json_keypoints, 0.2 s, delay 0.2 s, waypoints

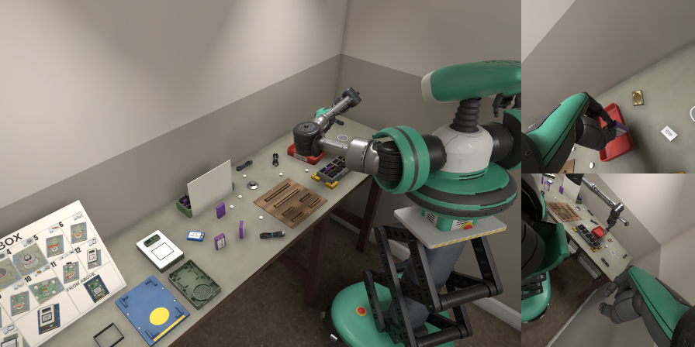R 211 -331 322, 1 0 -100, 71 71 0, 3, tips 15 34 124, 16 60 125, 6 43 74, -10 40 66, -22 39 60. L 587 178 126, 2 2 -100, -76 -65 -3, 0, tips 15 -36 123, 16 -58 125, 7 -45 63, -10 -42 56, -22 -41 51. Base. Camera -658 814 964, 76 -21 -62, -27 -96 0
{"right": {"points": [210.2, -330.2, 441.9, 202.8, -338.8, 321.9, 219.3, -322.3, 322.0], "thumb": [15.2, 33.6, 124.4], "index": [15.8, 60.4, 125.3], "middle": [6.2, 43.3, 73.8], "ring": [-9.9, 40.0, 65.9], "little": [-21.7, 39.2, 59.9]}, "left": {"points": [584.6, 175.4, 245.9, 579.4, 171.0, 125.6, 594.9, 184.2, 126.2], "thumb": [15.3, -36.0, 123.4], "index": [15.9, -57.7, 125.2], "middle": [6.8, -44.9, 62.7], "ring": [-10.5, -41.9, 56.2], "little": [-21.9, -41.2, 51.1]}, "base": [0.0, 0.0, 0.000]}

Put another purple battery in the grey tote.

{"right": {"points": [210.0, -330.0, 442.2, 203.0, -338.3, 322.2, 219.3, -321.8, 322.3], "thumb": [15.0, 34.2, 124.5], "index": [15.7, 60.4, 125.3], "middle": [5.8, 43.9, 73.9], "ring": [-10.0, 39.9, 66.1], "little": [-21.5, 39.3, 60.0]}, "left": {"points": [508.8, 97.5, 249.4, 502.5, 93.9, 129.2, 518.8, 105.5, 129.6], "thumb": [16.2, -48.1, 119.1], "index": [17.8, -44.9, 120.3], "middle": [6.7, -44.9, 62.6], "ring": [-9.7, -41.8, 55.8], "little": [-21.1, -40.3, 51.8]}, "base": [0.0, -0.1, -0.001]}
